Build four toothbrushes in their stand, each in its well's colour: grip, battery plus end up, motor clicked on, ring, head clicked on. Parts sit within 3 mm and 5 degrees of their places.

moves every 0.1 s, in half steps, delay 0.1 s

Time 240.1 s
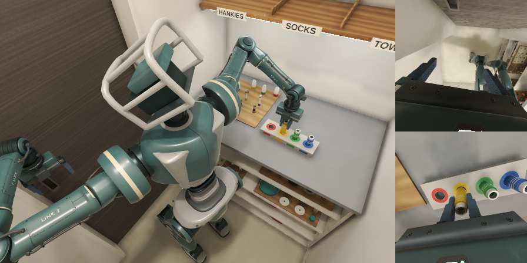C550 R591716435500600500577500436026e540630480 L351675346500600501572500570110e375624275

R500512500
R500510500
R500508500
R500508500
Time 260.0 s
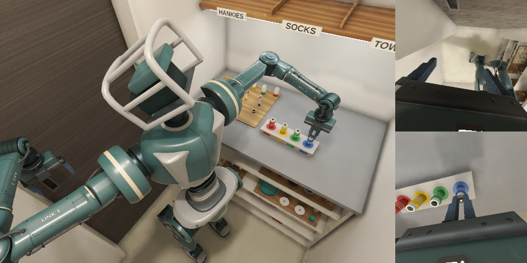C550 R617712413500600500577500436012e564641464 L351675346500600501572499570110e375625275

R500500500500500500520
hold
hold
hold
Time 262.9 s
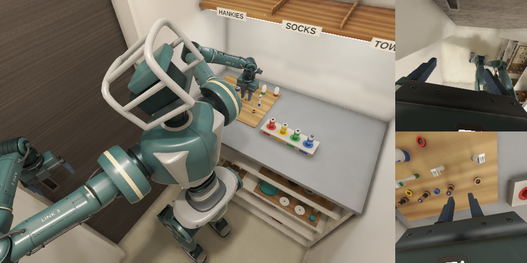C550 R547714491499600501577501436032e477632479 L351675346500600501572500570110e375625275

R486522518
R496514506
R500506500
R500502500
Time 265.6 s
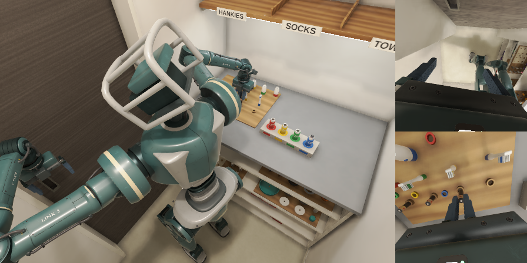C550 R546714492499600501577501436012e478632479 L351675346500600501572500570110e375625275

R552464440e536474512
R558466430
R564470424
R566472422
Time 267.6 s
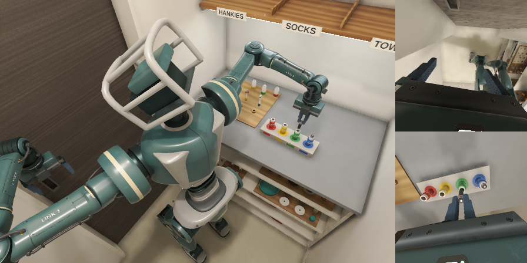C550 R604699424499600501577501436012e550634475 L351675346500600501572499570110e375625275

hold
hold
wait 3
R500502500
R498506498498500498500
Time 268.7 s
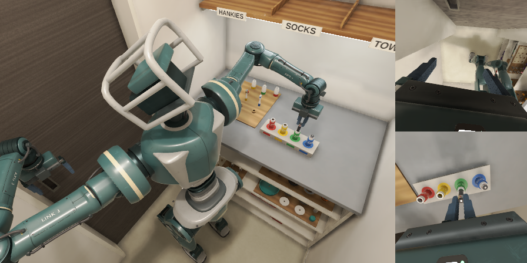C550 R604702424500600500577500436012e550634475 L351675346500600501572500570110e375625275

R500512500
R500510500
R498510500
R500512500
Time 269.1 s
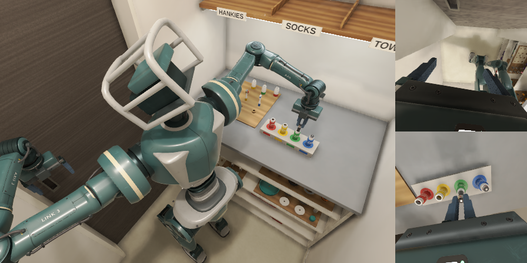C550 R604704424500600500577500436012e550634475 L351675346500600501572500570110e375625275

R500512498
R500512498
R500512500
R500510502
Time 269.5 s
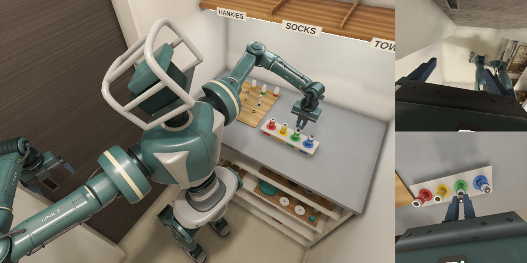C550 R604707424500600500577500436012e551634474 L351675346500600501572500570110e375625275

R500510500
R500510500
R500512500
R500512500
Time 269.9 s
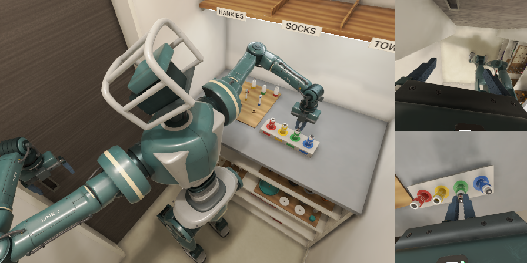C550 R604709424500600500577500436012e551634474 L351675346500600501572500570110e375625275

R500512500
R500510500
R500510500
hold
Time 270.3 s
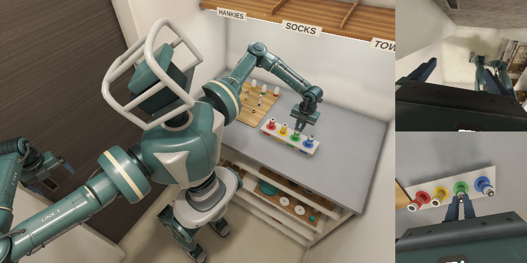C550 R604711424500600500577500436012e552635474 L351675346500600501572500570110e375625275

hold
hold
R500500500500500500520
hold
hold
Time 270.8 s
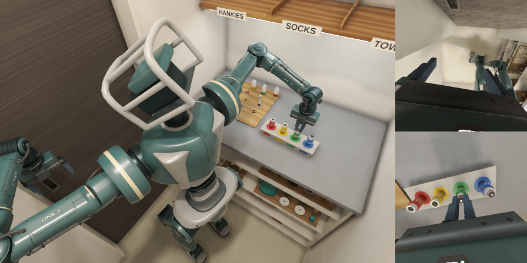C550 R604712424500600500577500436018e552635474 L351675346500600501572500570110e375625275

hold
hold
hold
R500492500
R498478502
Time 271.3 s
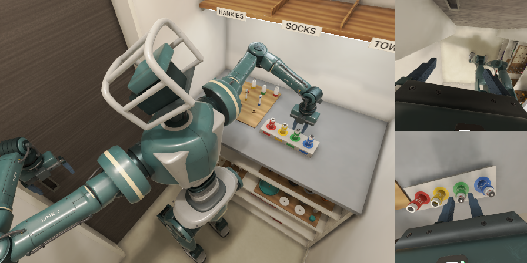C550 R604711424500600500577500436032e552635474 L351675346500600501572500570110e375625275

R488466514
R472460532
R454466550
R438478564
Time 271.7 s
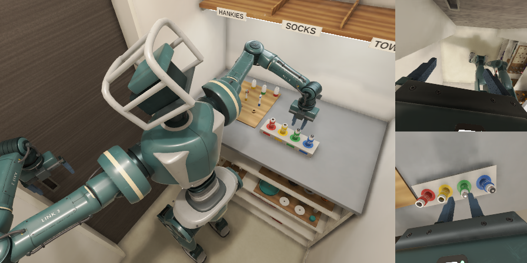C550 R600704429501600500577500436032e543631478 L351675346500600501572500570110e375625275

R430490574
R426498580502500502500
R424506582
R424510582
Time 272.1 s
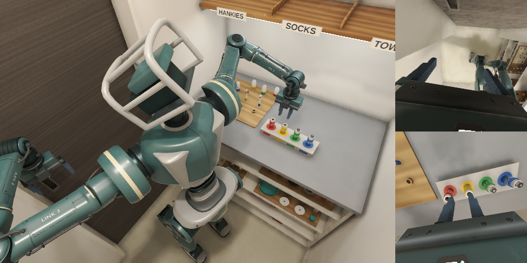C550 R583703447500600501577501436032e522625484 L351675346500600501572500570110e375625275

R424510582
R426512580
R426512580
R426512582
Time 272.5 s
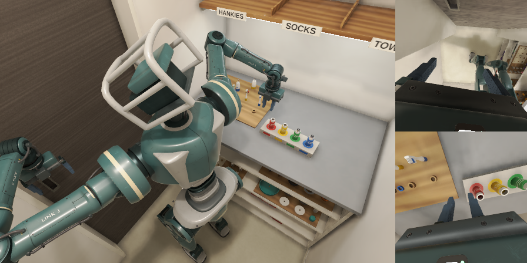C550 R569705462500600501577501436032e500623484 L351675346500600501572500570110e375625275

R424512582
R424512582
R426512582
R426514582
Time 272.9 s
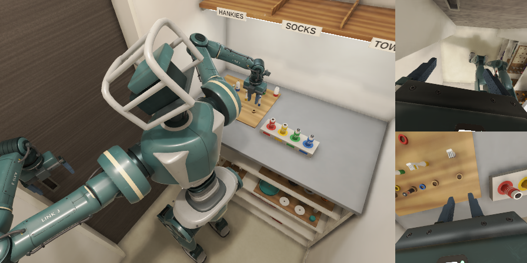C550 R552707480500600501577501436032e482623479 L351675346500600501572500570110e375625275

R426514582
R426516580
R430518576
R434522570
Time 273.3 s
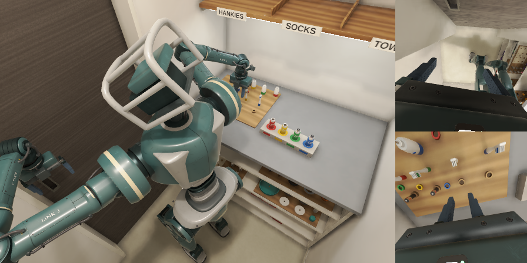C550 R535711499500600501577501436032e470627474 L351675346500600501572500570110e375625275

R446524558
R462526540
R480524524e500510502
R492516510
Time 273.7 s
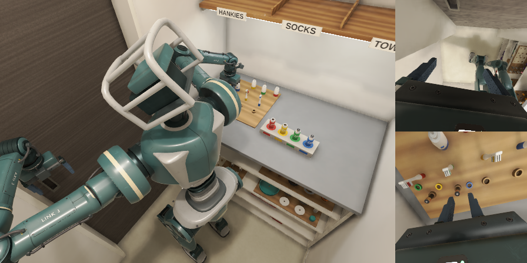C550 R526716508500600501577501436032e467631473 L351675347500600501572499570110e375625275

R500508502
R500504500500498500500
hold
hold
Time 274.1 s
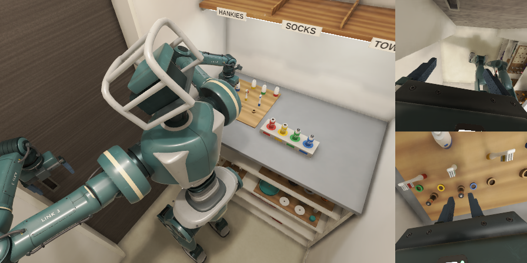C550 R526718508499600501577501436032e467631473 L351675347500600501572500570110e375625275

hold
hold
R502512500
R502522500
R502524502
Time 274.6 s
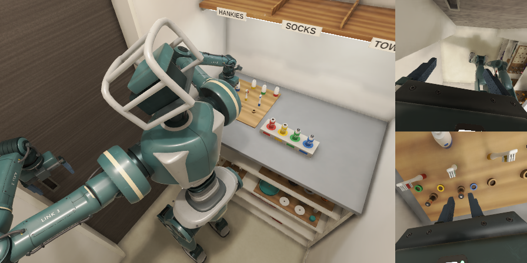C550 R526721508499600501577501436032e468633474 L351675347500600501572500570110e375625275

R500518502
R500510500
hold
hold
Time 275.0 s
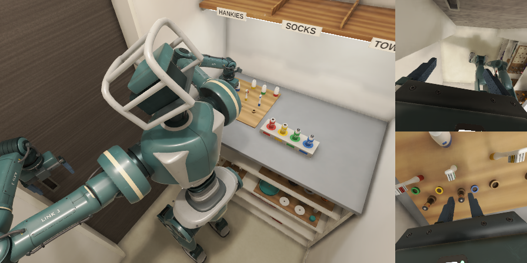C550 R526723509499600501577501436032e468634474 L351675346500600501572500570110e375625275

R502500500500500500476
hold
R500500500
hold
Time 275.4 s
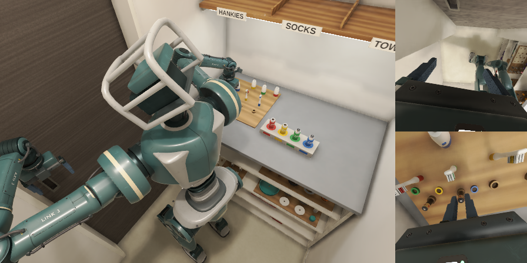C550 R526723509499600501577501436013e468634474 L351675346500600501572500570110e375625275

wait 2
R500498500500500500495
R500490500
R500478498
R504466494
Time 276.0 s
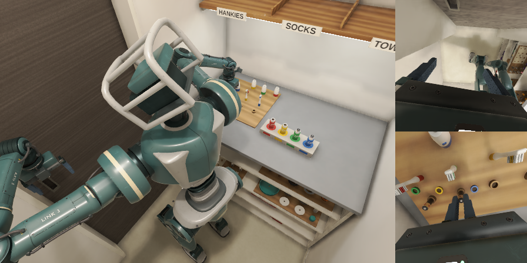C550 R526720509499600501577501436012e468633474 L351675347500600501572500570110e375625275

R512460486
R528462470
R542466452
R556470436e528470510
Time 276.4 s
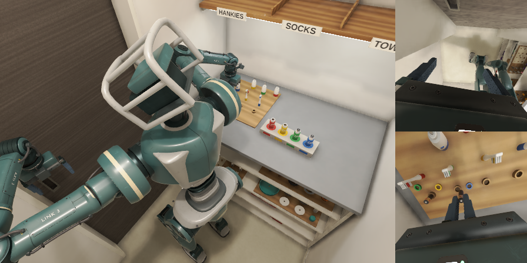C550 R530713504499600501577501436012e469628474 L351675347500600501572500570110e375625275

R564472428
R568476422
R570476420
R572478418
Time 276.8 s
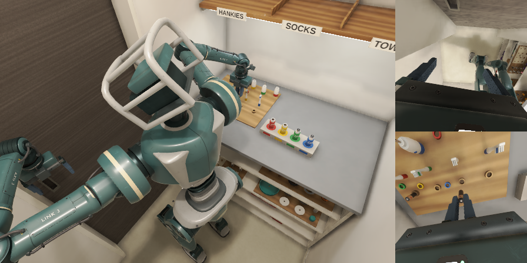C550 R546707486499600501577501437012e478623477 L351675347500600501572499570110e375625275

R572478416
R572478416
R572478418500502500500
R574480418
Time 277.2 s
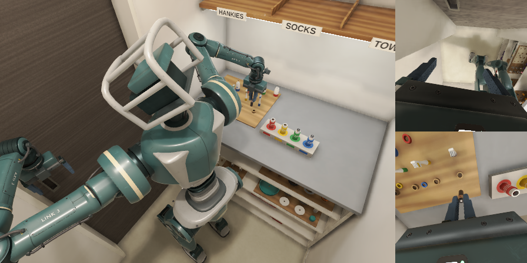C550 R560703470499600501577501436012e493621482 L351675347500600501572499570110e375625275

R574480418
R572482418
R570482418
R568486424
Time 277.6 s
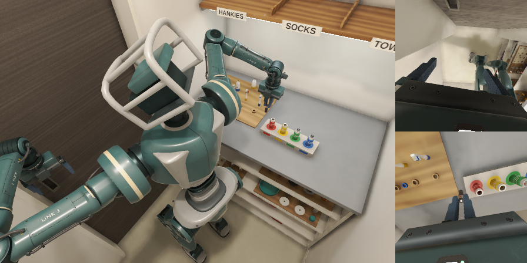C550 R577698451499600501577502436012e514622484 L351675347500600501572499570110e375625275

R564490430
R554496438
R544500450
R530508466
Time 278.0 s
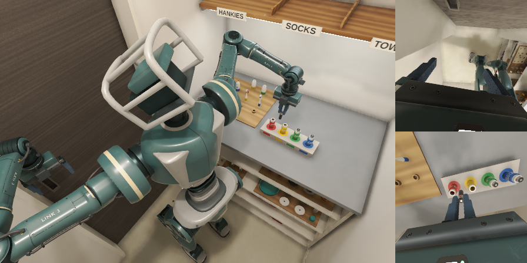C550 R589697437499600501577501436012e532625482 L351675346500600501572499570110e375625275

R518514480
R508514492
R502508498
R500504500
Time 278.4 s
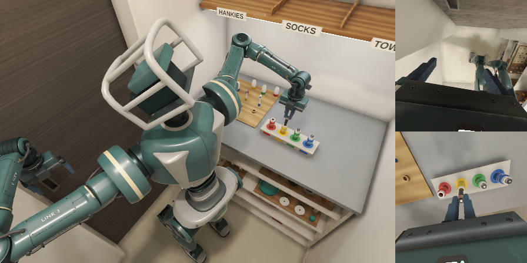C550 R592699435499600501577501436012e536626481 L351675346500600501572499570110e375625275

hold
hold
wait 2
R500502500
R498506498498500498500
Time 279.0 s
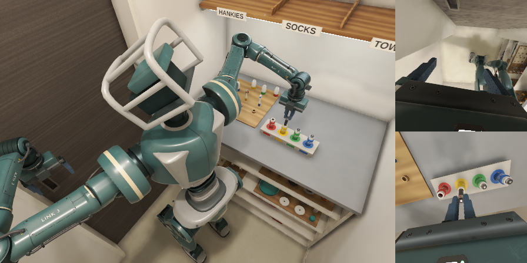C550 R592700434500600501577501436012e536626481 L351675346500600501572500570110e375625275

R498510498
R500510502498500498500
R502512502
R502512502
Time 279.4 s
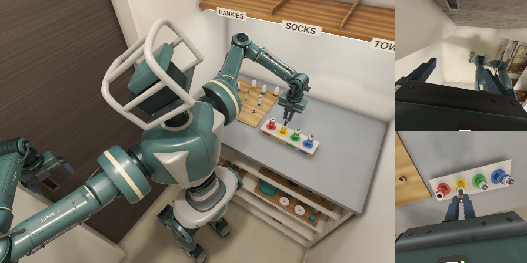C550 R591703434501600500577499436012e535626481 L351675347500600501572500570110e375625275

R500512500
R500510500
R500510500
R500510500
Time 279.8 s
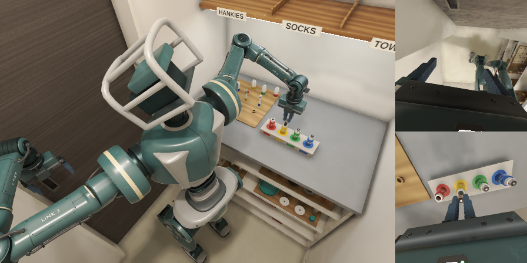C550 R591705435501600500577499436012e536626481 L351675346500600501572499570110e375625275

R500512500
R500512500
R500512500
R500510500
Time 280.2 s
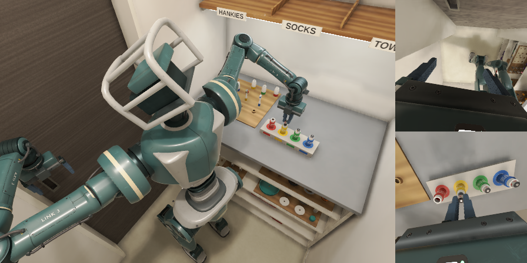C550 R591707435501600500577499436012e537627480 L351675347500600501572500570110e375625275

R500510500
R500512500
R500512500
R500510500
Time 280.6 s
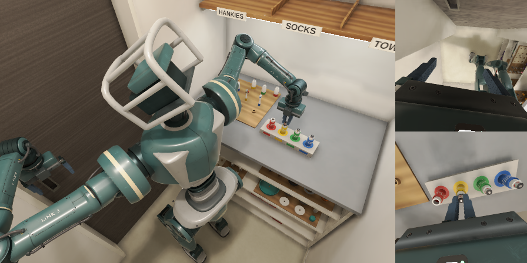C550 R592710435501600500577499436012e538627480 L351675346500600501572500570110e375625275

R500510500
R500512500
R500510500
hold
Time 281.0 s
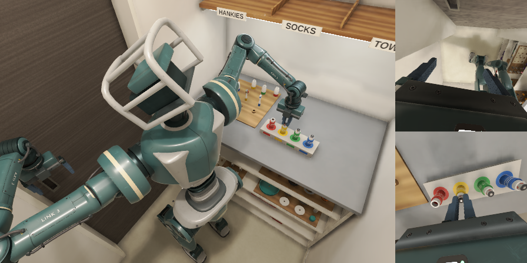C550 R591712435501600500577499436012e538627480 L351675346500600501572499570110e375625275

hold
R500502500500500500520
hold
hold
hold
